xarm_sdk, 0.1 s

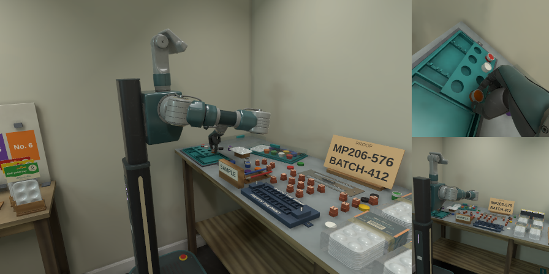R 390 189 32, 0 0 -100, 1 100 0, 12, tips 15 28 124, 15 66 125, 6 44 67, -10 41 60, -21 40 54. Base. Camera -270 -1091 488, 42 87 -25, 90 -44 -4
arm.set_servo_cartesian([390.3, 188.8, 32.0, 179.9, -0.1, 179.7])
arm.set_gripper_position(109)
arm.move_thumb(15.0, 27.7, 124.3)
arm.move_index(15.4, 66.3, 125.1)
arm.move_middle(6.3, 43.7, 67.2)
arm.move_ring(-10.0, 40.9, 59.8)
arm.move_little(-21.5, 40.4, 54.3)
base.move(0.0, 0.0, 0.0)

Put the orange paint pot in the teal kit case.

arm.set_servo_cartesian([390.3, 189.0, 32.1, 179.9, -0.1, 179.7])
arm.set_gripper_position(84)
arm.move_thumb(15.0, 28.7, 124.3)
arm.move_index(15.4, 65.3, 125.1)
arm.move_middle(6.3, 43.7, 66.2)
arm.move_ring(-10.1, 41.1, 59.5)
arm.move_little(-21.5, 40.4, 53.3)
base.move(-0.2, 0.2, 0.0)
